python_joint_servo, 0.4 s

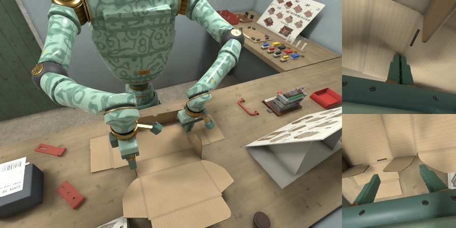R joints 76 24 -62 70 109 -125 -1, 580 -185 113, -2 0 -100, 99 -11 -2, 82. L joints 85 18 -100 77 113 -90 88, 504 78 22, -8 -1 -100, 2 -100 1, 2. Torso joints 323. Base. Camera 880 -206 624, -59 31 -74, 40 91 6
right.servo_j([1.321, 0.418, -1.082, 1.226, 1.908, -2.189, -0.010])
right.gripper.move(0.082)
left.servo_j([1.491, 0.308, -1.750, 1.345, 1.965, -1.575, 1.541])
left.gripper.move(0.002)
torso.move(0.323)
base.move(0.000, 0.000, 0.000)

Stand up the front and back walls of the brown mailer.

right.servo_j([1.238, 0.420, -1.057, 1.253, 1.821, -2.142, -0.035])
left.servo_j([1.474, 0.311, -1.754, 1.350, 1.932, -1.549, 1.540])
left.gripper.move(0.000)
torso.move(0.322)
